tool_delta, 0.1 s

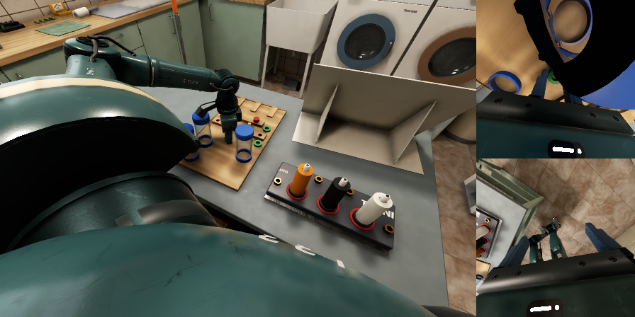R 444 223 -140, 2 100 0, 31 -1 -95, 110. L -35 497 530, 0 100 0, -17 0 99, 29. Base. Head 50 49. Camera 517, 0 76 65, 100 0 0

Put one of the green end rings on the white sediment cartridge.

L500500490500500500497 E499500
